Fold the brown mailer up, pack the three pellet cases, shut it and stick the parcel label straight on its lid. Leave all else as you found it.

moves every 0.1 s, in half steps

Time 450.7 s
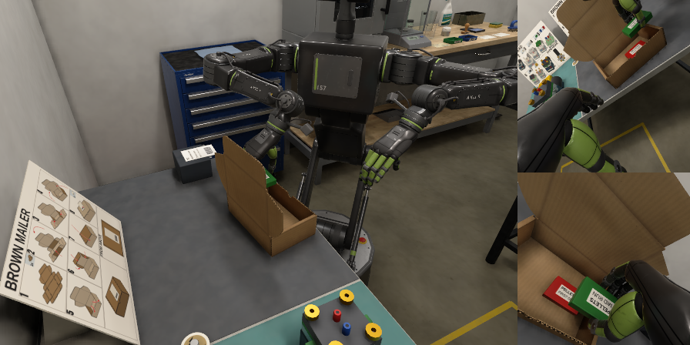C535 R497647453497600506418501443045t515516624i521575626m504575626r487575621l472571609e464587517 L578638444500600500588500547096t515512623i521394624m504394625r488393622l472395602e672591477

R543498413493500497500
R543498411493500497500e573506450
R541496412491500496500e576504453
R538496418
R523498452
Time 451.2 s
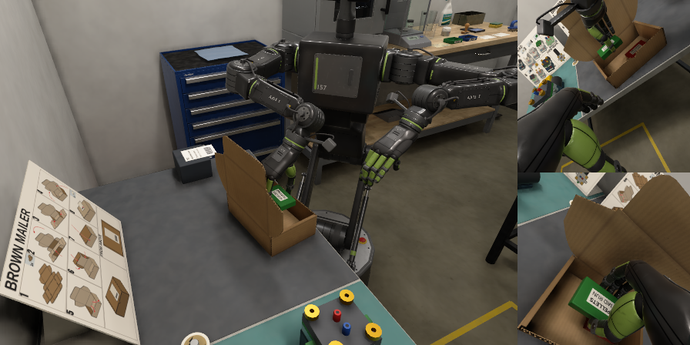C535 R509647429500600502417501444045t515516624i521575626m504575626r487575621l472571609e483590504 L578638444500600500588500547096t515512623i521394624m504394625r488393622l472395602e672591477

R505498487496498499500
hold
hold
R498496502
hold
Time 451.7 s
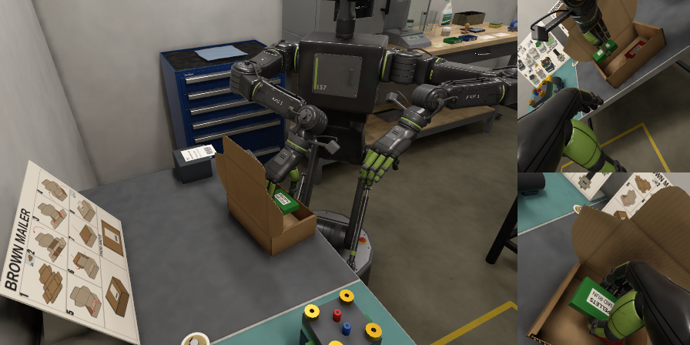C535 R510647427500600500418500443045t515516624i521575626m504575626r487575621l472571609e485590503 L578638444500600500588500547096t515512623i521394624m504394625r488393622l472395602e672591477

hold
hold
hold
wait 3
Rt499522496m501492498
hold
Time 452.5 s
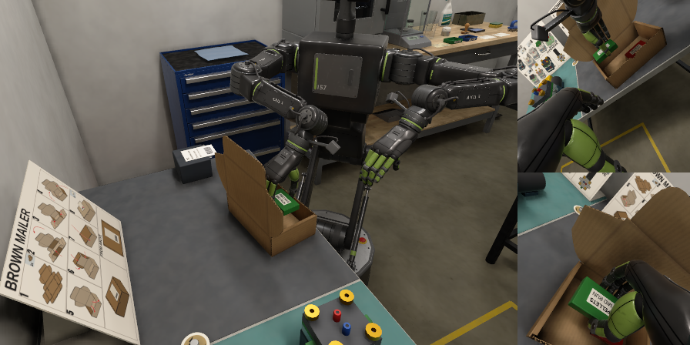C535 R510647427500600500418500443045t515516624i521575626m504575626r487575621l472571609e485590503 L578638444500600500588500547096t515512623i521394624m504394625r488393622l472395602e672591477

hold
hold
hold
hold
Rt501523496i500488498
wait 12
Rt502523496
hold
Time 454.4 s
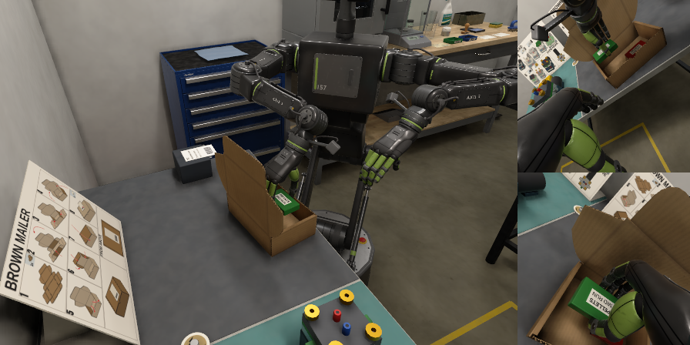C535 R510647427500600500418500443045t515515625i522575626m505575625r487575621l472571609e485590503 L578638444500600500588500547096t515512623i521394624m504394625r488393622l472395602e672591477

hold
hold
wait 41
R496538503500502500500
R496580501
R496594501
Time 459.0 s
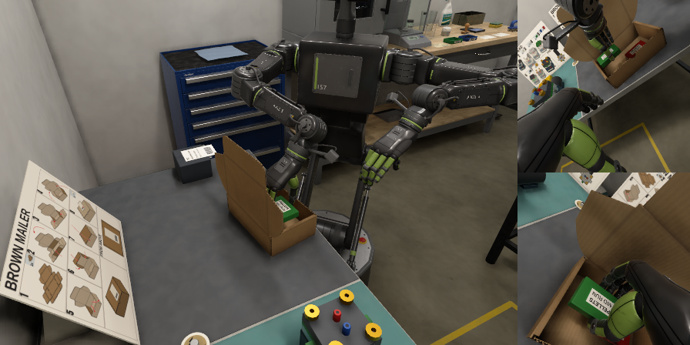C535 R510656427500600500417500444045t516516625i522575626m505575625r487575621l472571609e486595503 L578638444500600500588500547096t515512623i521394624m504394625r488393622l472395602e672591477

R498582502e515544495
R499560504
R499538504t500517497i499491498m500494498r500498500
R498520502t500506499i500497499m500498499r500499500
R498512502t500499500i500501500m500501500r500501500l500501500
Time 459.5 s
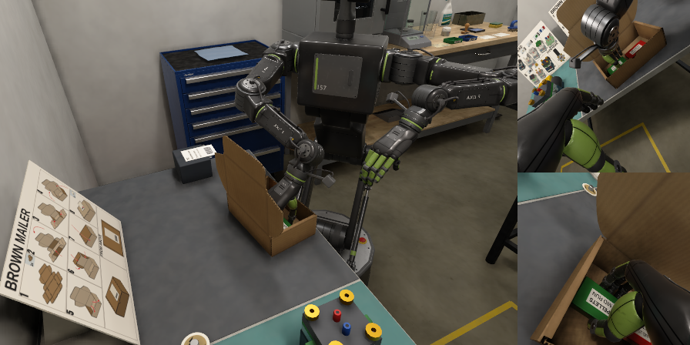C535 R510671427500600500417500444045t516515625i521576625m504575625r487575622l472571609e488603503 L578638444500600500588500547096t515512623i521394624m504394625r488393622l472395602e672591477

Rt500497500i500503500m500503500r500504500l500504500
Rt500495500i500505500m500505500r500506500l500506500
Rt500493500i500509500m500509500r500509500l501512500
Rt499496500i500507500m500507500
Rt499499500i500503500
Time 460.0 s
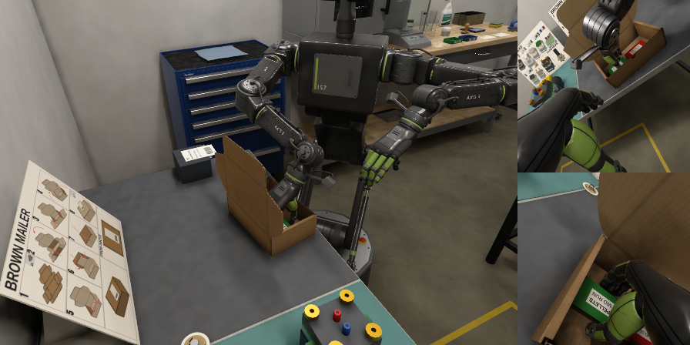C535 R509672427500600500417500444061t516508625i521584626m504584625r487584622l473583610e488604503 L578638444500600500588500547096t515512623i521394624m504394625r488393622l472395602e672591477

Rm500501500l500504500
hold
R499492504l499502500
R499468504
R500438502t500499500i500501500m500501500r500501500l500502500
R501414504e495452497
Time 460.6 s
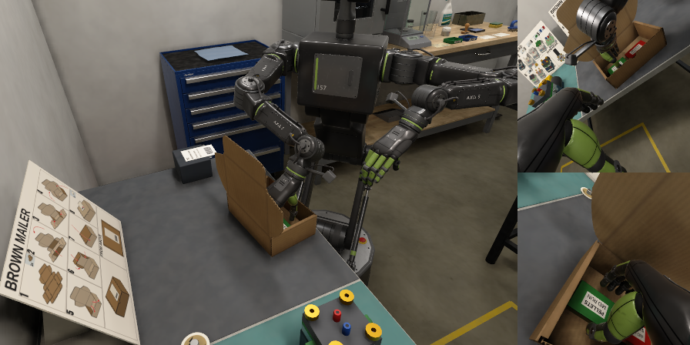C535 R510666427500600500417500444061t515508625i521584626m504585625r487585622l472587610e487601503 L578638444500600500588500547096t515512623i521394624m504394625r488393622l472395602e672591477

R504404509t500498500i500503500m500503500r500503500l500502499e490446500
R504414528e479454508
R500436549502500502500t500498500l500502499e470462514
R479460568505500503500i500501500r500501500
R458484582507500503500t500498500i500501500m500501500r500501500
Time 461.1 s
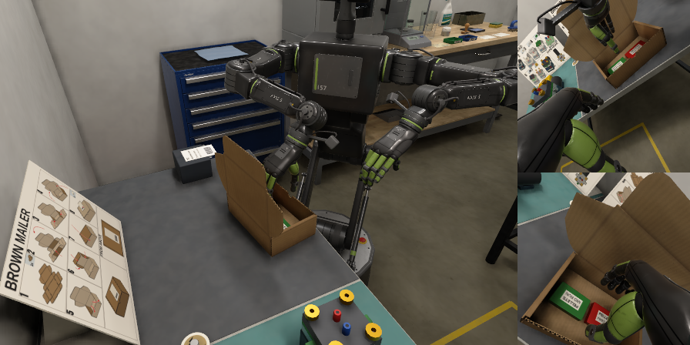C535 R509647436498600501417499444066t515506625i521587626m504588625r487588622l473587610e479589507 L578638444500600500588500547096t515512623i521394624m504394625r488393622l472395602e672591477

R447496591507500503500t500499500
R446500593505500503500t500499500i500501500r500501500
R446500593507500503500r500501500l499504499e434488555
R446500593507500505500t500499500i500502500m500501500r500502500l499505499
R446498593507500505500
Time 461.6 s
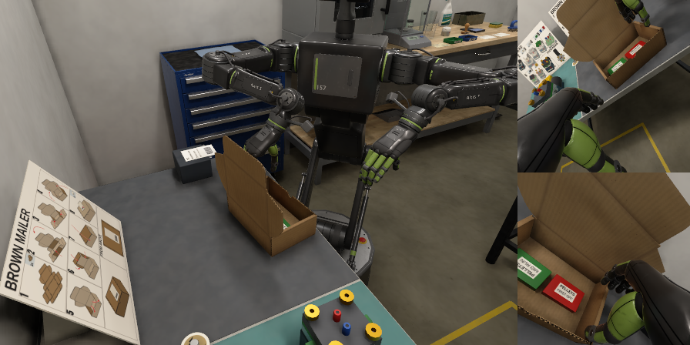C535 R495646460495600506417499444068t515505625i521589626m504588625r487589622l473589609e460586521 L578638444500600500588500547096t515512623i521394624m504394625r488393622l472395602e672591477

R444498592507500503500t500498500i500502500m500502500r500502500l500503499
R439498588507500503500
R432498586507500503500t500498500i500501500m500502500l500503499e451494578
R423494571507500503500r500501500e453492586
R415492553505498503500e461496586
